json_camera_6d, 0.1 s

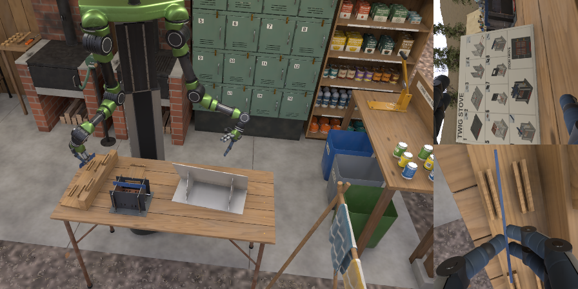R -803 98 2107, 9 73 67, 94 15 -29, 0, tips 0 -7 145, 12 8 146, -12 8 146. L 49 16 2191, -61 65 -45, 10 63 77, 126, tips 0 75 145, 12 -74 147, -12 -74 147. Base. Camera 1565, 4 -77 -64
{"right": {"position": [-0.803, 0.098, 2.107], "rotation": [0.318, -0.663, 0.678, 0.944, 0.153, -0.293], "gripper": 0.000, "thumb": [0.000, -0.007, 0.145], "index": [0.012, 0.008, 0.146], "middle": [-0.012, 0.008, 0.146]}, "left": {"position": [0.049, 0.016, 2.191], "rotation": [-0.788, -0.421, 0.449, 0.104, 0.627, 0.772], "gripper": 0.126, "thumb": [0.000, 0.075, 0.145], "index": [0.012, -0.074, 0.147], "middle": [-0.012, -0.074, 0.147]}, "base": [0.000, 0.000, 0.000]}

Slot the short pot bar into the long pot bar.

{"right": {"position": [-0.794, 0.091, 2.060], "rotation": [0.452, -0.509, 0.733, 0.887, 0.169, -0.430], "gripper": 0.000, "thumb": [0.000, 0.007, 0.137], "index": [0.012, -0.005, 0.141], "middle": [-0.012, -0.005, 0.141]}, "left": {"position": [0.049, 0.016, 2.191], "rotation": [-0.788, -0.421, 0.449, 0.104, 0.627, 0.772], "gripper": 0.126, "thumb": [0.000, 0.075, 0.145], "index": [0.012, -0.074, 0.147], "middle": [-0.012, -0.074, 0.147]}, "base": [0.000, 0.000, 0.000]}
